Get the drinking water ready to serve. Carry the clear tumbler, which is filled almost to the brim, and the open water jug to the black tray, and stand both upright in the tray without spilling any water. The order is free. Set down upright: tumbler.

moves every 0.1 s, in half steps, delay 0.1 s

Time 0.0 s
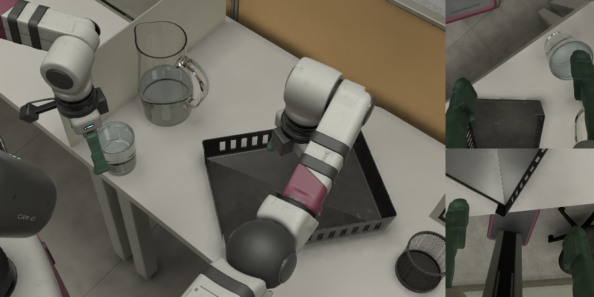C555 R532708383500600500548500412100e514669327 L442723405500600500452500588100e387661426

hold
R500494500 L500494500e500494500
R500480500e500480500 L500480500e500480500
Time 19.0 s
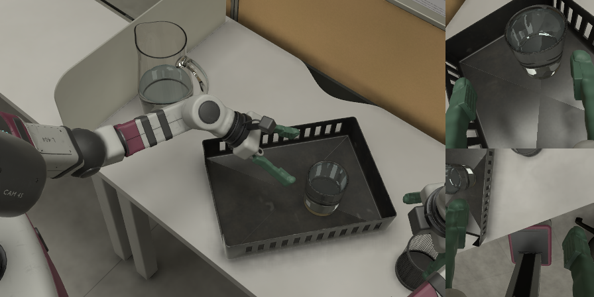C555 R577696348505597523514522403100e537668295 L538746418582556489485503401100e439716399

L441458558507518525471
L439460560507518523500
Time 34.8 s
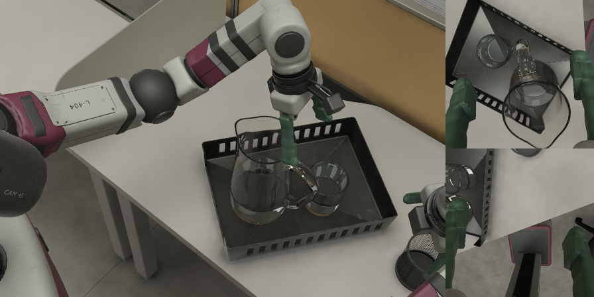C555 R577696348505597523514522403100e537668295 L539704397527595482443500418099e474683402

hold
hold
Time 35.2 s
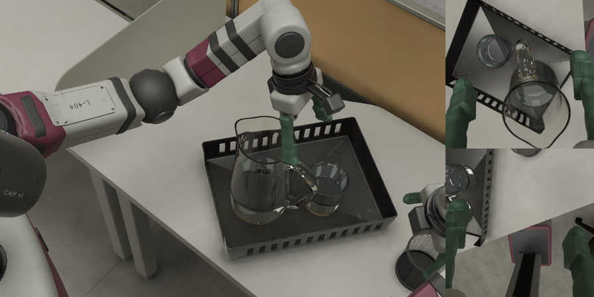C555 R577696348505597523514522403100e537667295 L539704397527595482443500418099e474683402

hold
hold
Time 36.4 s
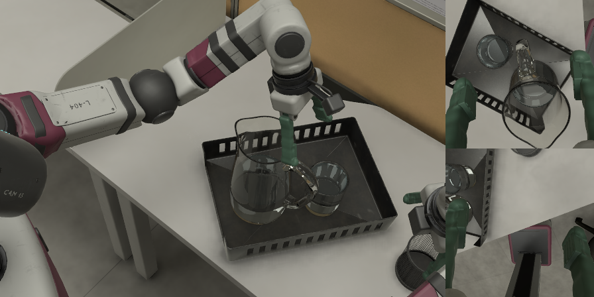C555 R577696348505597523514522403100e537667295 L539704397527595482443500418099e474683402

done
